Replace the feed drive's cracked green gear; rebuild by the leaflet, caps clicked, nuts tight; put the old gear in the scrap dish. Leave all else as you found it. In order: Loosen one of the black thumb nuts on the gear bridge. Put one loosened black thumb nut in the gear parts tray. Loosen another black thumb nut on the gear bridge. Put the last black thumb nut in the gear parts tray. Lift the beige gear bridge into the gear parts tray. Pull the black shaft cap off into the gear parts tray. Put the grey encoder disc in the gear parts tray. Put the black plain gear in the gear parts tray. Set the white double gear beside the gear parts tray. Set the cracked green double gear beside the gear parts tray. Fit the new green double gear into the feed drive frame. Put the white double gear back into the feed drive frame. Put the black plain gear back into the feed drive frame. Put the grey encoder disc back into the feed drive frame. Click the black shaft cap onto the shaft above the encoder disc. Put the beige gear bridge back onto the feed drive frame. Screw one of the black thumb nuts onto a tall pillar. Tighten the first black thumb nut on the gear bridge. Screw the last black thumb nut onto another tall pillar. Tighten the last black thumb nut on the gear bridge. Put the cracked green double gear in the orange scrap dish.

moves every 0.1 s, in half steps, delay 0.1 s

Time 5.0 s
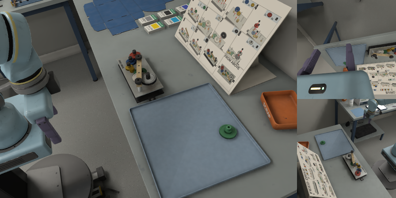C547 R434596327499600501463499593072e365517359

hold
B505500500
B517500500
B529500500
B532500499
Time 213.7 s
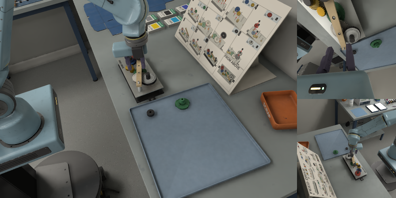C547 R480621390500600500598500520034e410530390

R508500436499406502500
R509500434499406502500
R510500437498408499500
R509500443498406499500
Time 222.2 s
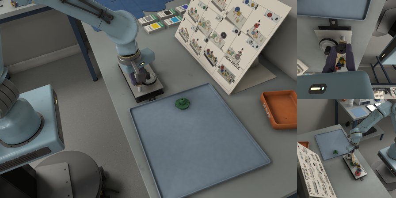C547 R473629383500600500408500460023e411529366

R500500511500610500500
R502500510500608500500
R505500509501610498500
R508500508500608500500
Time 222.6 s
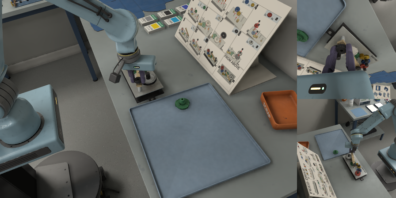C547 R473629385500600500408500540023e410528372

R510500507502608501500
R511500505501608498500
R512500503500610500500
R513500501502614501500
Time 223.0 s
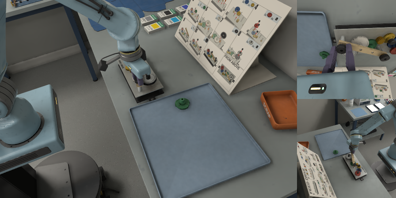C547 R475629387500600500467500594023e411529379

R513500499501612498500
R513500495501614498500
R514500493502614501500
R513500490502618501500
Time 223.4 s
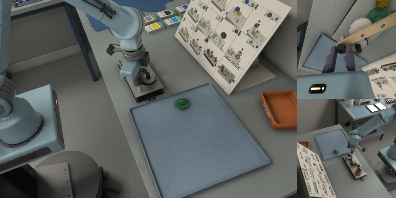C547 R477629387500600500539500592023e412530383

R510500487501620498500
R508500486501620498500
R505500485501618498500
R503500484501618498500
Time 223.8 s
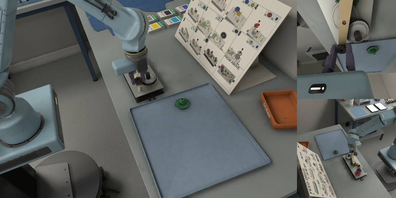C547 R479629385500600500599500517023e413532392

R500500485501620498500
R496500485500618500500
R493500486500620500500
R492500488500620500500
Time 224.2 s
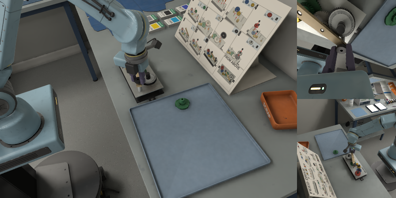C547 R478629382500600500575500433023e412534399

R490500489500620500500
R488500493500618500500e495514541
R489500495500610500500
R490498498498596499500
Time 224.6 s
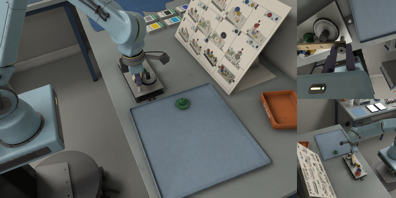C547 R476629381500600500498500400023e412537409

R494498498498562499500
R497498497500524500500
R499498497
hold
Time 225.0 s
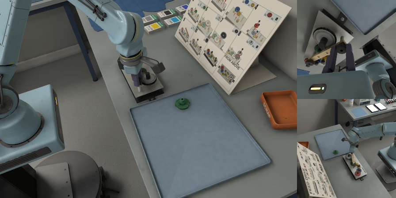C547 R475629381500600500470500405023e411539413

R499498497500500500510
R500498496500500500506
R499500493500498500508
R498502495
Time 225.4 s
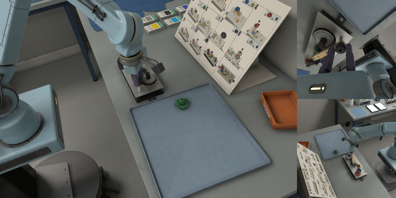C547 R475628380500600500470500405031e411539412

R499502497500496500500
R503500499500470500500
R509500500500434500500
R513500499500406500500
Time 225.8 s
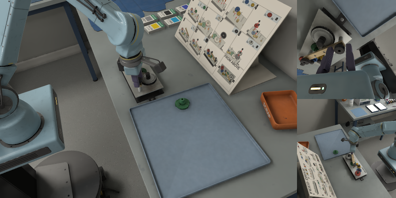C547 R476628380500600500494500400033e412537409

R515500505500390500500
R515498506500382500500
R512500507500380500500
R510500511500378500500
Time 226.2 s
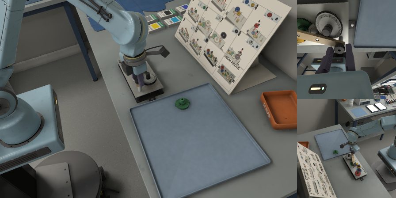C547 R479629381500600500571500429033e413534399

R509500515500378500500
R504500515498382499500
R502500516498384499500
R497498516500380500500
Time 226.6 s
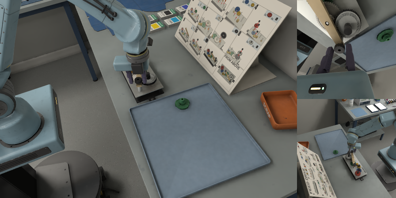C547 R480629384500600500599500512033e413532391

R494500515499380502500
R490500513499382502500
R488500512500380500500
R486500507500382500500
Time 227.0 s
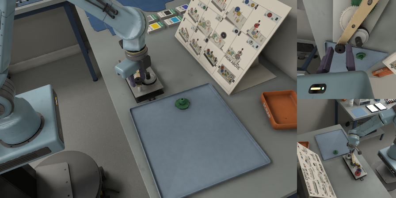C547 R478628387500600500553500585033e412530385

R485500504498384499500
R487500501500388500500
R486500498500388500500
R487500494500390500500
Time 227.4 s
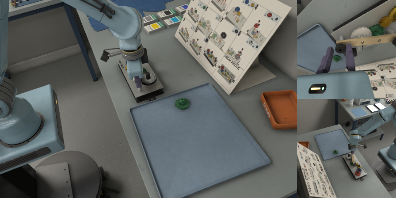C547 R475629388500600500471500596033e411529378

R488500493498388499500
R490500489498392499500
R491500490500390500500
R495500487500392500500
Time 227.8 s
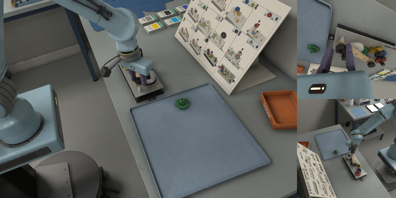C547 R473629386500600500409500542033e410528372

R497500486500392500500
R499500487500390500500
R502500486500392500500
R506500487500392500500
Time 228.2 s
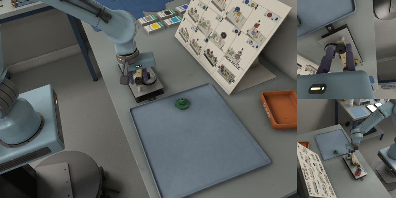C547 R473629383500600500407500464033e411528366

R507500488500392500500
R511500490500390500500
R513500490501396498500
R511500494501406498500
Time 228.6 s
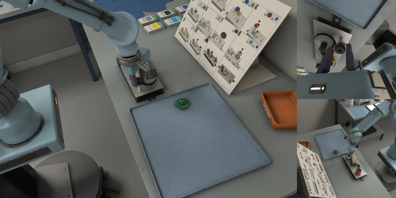C547 R475629381500600500461500408033e413530359

R509500500498432499500
R504500506500470500482
R501500507
R501500503500500500500
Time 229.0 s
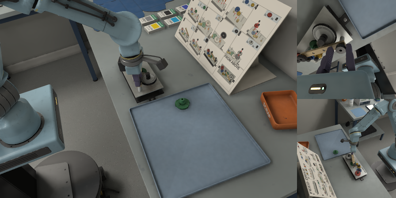C547 R476629381500600500491500400027e414531356

hold
hold
hold
hold
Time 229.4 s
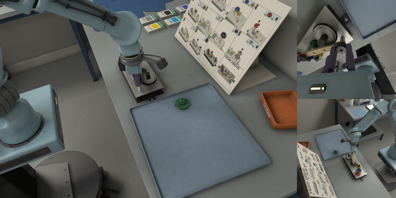C547 R476629381500600500491500400023e414531356

R498500499500524500500
R496500500500560500500
R493500501500588500500
R492502503500602500500
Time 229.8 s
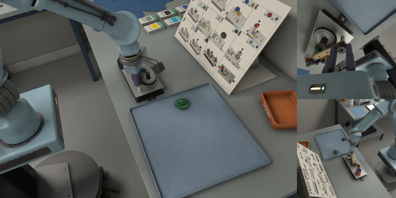C547 R475629382500600500455500410023e413530360

R493502506502610501500
R494502508502610501500
R496502509502608501500
R500502511500610500500
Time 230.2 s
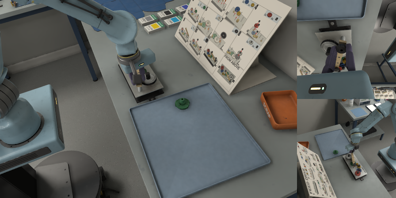C547 R473629383500600500404500471023e411528366

R502502510500612500500
R504502511502612501500
R507502509502608501500
R509502508500608500500
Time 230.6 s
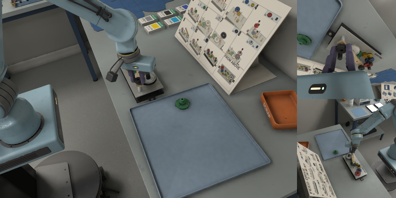C547 R473629386500600500414500550023e410528373

R510502507500608500500
R514502504502612501500
R514502502502616501500
R515502500502616501500
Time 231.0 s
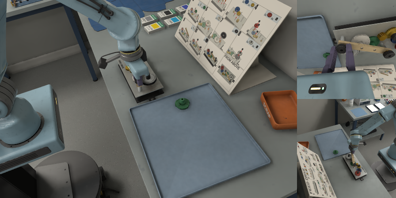C547 R475629387500600500478500598023e411529379

R515502496500614500500
R514502493500616500500
R513502490501618498500
R512502488501622498500
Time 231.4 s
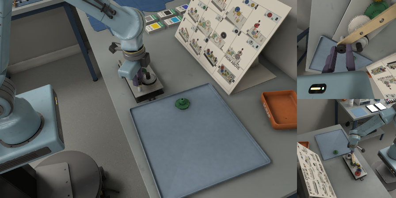C547 R478629387500600500559500580023e412530386

R510502487500622500500
R507502483500618500500
R505502485501620498500
R501502483501620498500
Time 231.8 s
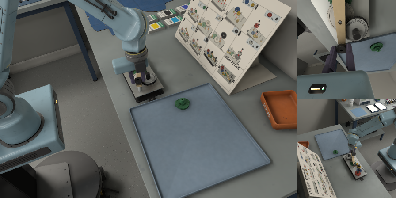C547 R479629385500600500599500515023e413532391

R498502484501622498500
R496502485500618500500
R493502486500620500500
R492502488500622500500
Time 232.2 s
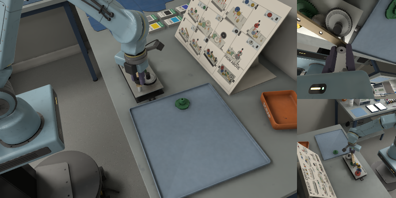C547 R478629382500600500566500425023e412534400

R489502491500622500500
R490502493500616500500
R491502496500602500500
R493502497498576499500e497514532
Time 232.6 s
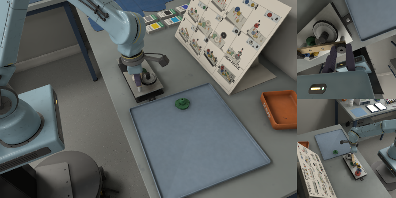C547 R476629381500600501488501401023e412538411

R496502498498540499500e498508514
hold
hold
hold
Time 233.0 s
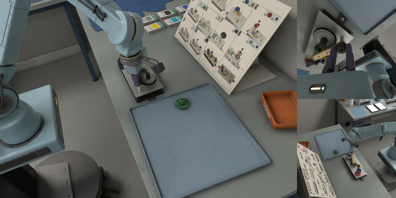C547 R476629381500600500470500404023e411539412

R499502493500500500510
R498502490
hold
R501500498498494499500
R505500498498462499500
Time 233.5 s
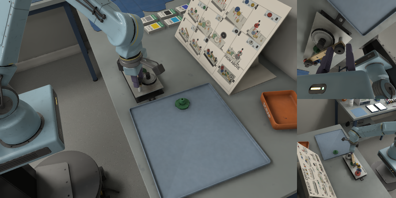C547 R475629380500600500471500404034e411539412

R509500500500428500500
R513500501500402500500
R515500505500386500500
R515500506499380502500
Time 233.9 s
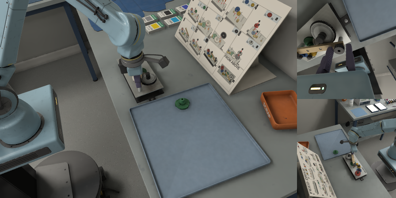C547 R477629380500600500527500404034e412535403

R514500508499380502500
R510500513500382500500
R507500514500382500500
R504500515500380500500
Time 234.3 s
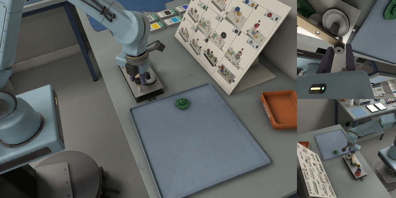C547 R480629382500600500592500461034e413533394

R502500516500380500500
R495498515500382500500
R494500515500380500500
R490500513500380500500
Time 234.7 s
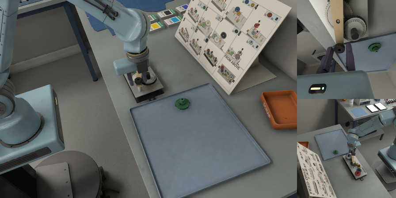C547 R480629386500600500588500548034e413531387

R489500510498382499500
R486500507498380499500
R485500504500382500500
R485500500500382500500
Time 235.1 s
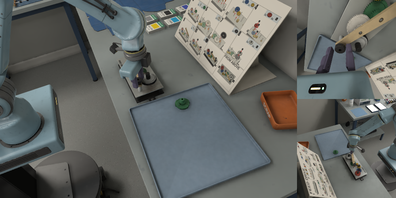C547 R478629388500600500529500596034e412530383

R484500497498386499500
R487500494498390499500
R488500493500390500500
R490500489500392500500
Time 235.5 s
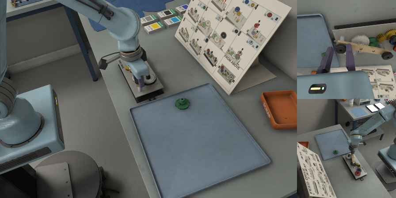C547 R474629387500600500445500584034e411529376

R492500488498392499500
R495500487498392499500
R499500487500392500500
R500500485500392500500
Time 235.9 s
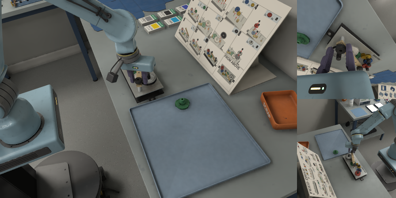C547 R473629384500600500400500508034e410528368

R505500485500390500500
R506500487500392500500
R509500489500390500500
R510500491498394499500
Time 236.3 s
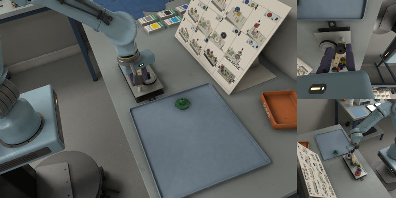C547 R473629381500600500426500433034e412529361

R512500492498398499500
R512500497500412500500
R508500501500444500500
R504500506500478500482
